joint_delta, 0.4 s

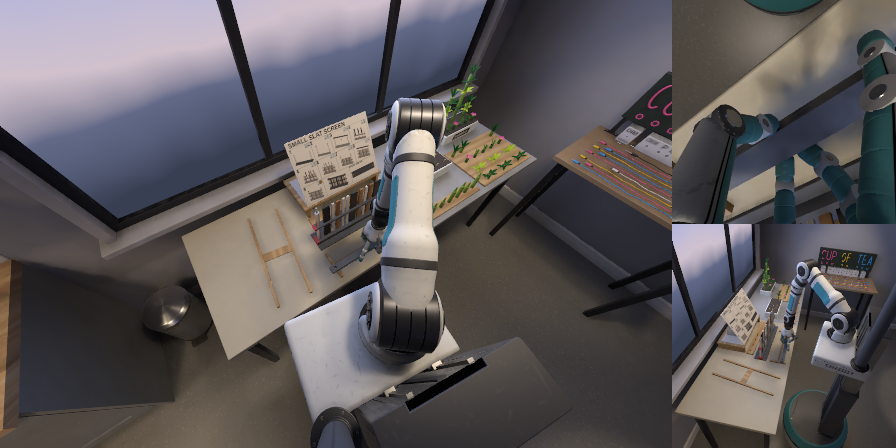R joints 30 56 115 1 9 -41, 423 -207 66, 0 0 -100, 99 17 0, 25, tips 0 -21 146, 92 -30 144, 11 17 146, -11 17 146, -89 -29 145. Torso joints 861. Base. Camera 8 156 1015, 50 -22 -83, -41 -91 0

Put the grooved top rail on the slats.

R483405515492586525486t500521488i500500500m495483491r506484491l499500500 B500500500
